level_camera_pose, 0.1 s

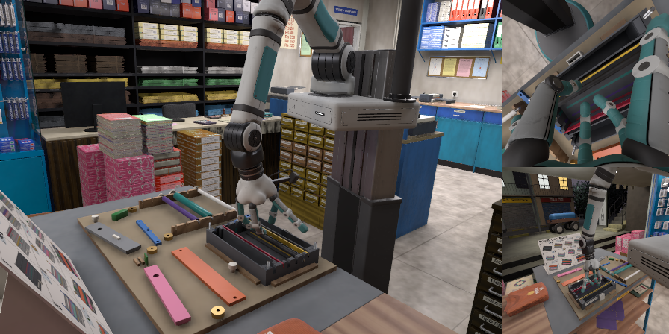R 44 404 876, 23 95 18, -76 30 -58, 29, tips 0 -23 147, 111 -36 131, 13 18 146, -13 18 147, -112 -36 130. Base. Camera 485, 1 27 96, 100 -2 0
R511601469523595518424530442029t500500500i500500500m500500500r500500500l500500500 B500500500

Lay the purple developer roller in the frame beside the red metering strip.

R501599477521597516424526441029t500501500i502500498
